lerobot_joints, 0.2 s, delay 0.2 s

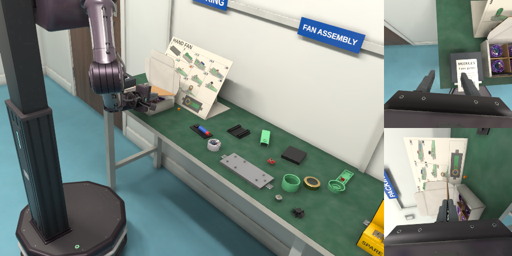R joints -23 38 -49 96 39 11 -65, 369 -150 135, 92 29 -26, -24 -12 -96, 2. L joints -8 59 -22 114 -46 -42 -95, 408 281 169, 38 -5 -92, -13 -99 0, 61. Torso joints 891. Base. Camera -482 -1191 829, 62 58 -53, 72 -69 9
{"right_j1.pos": -23.0, "right_j2.pos": 38.5, "right_j3.pos": -49.1, "right_j4.pos": 96.2, "right_j5.pos": 39.1, "right_j6.pos": 11.1, "right_j7.pos": -65.1, "right_grip.pos": 2, "left_j1.pos": -7.8, "left_j2.pos": 59.1, "left_j3.pos": -21.5, "left_j4.pos": 114.1, "left_j5.pos": -45.7, "left_j6.pos": -42.1, "left_j7.pos": -94.7, "left_grip.pos": 55, "t1.pos": 890.6, "forward.pos": 0.0, "left.pos": 0.0, "turn_left.pos": 0.0}

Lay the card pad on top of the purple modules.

{"right_j1.pos": -16.8, "right_j2.pos": 37.0, "right_j3.pos": -52.1, "right_j4.pos": 93.3, "right_j5.pos": 32.4, "right_j6.pos": 12.2, "right_j7.pos": -67.6, "right_grip.pos": 0, "left_j1.pos": -7.9, "left_j2.pos": 59.2, "left_j3.pos": -21.5, "left_j4.pos": 114.3, "left_j5.pos": -45.6, "left_j6.pos": -42.1, "left_j7.pos": -94.7, "left_grip.pos": 55, "t1.pos": 890.6, "forward.pos": 0.0, "left.pos": -0.1, "turn_left.pos": 0.0}
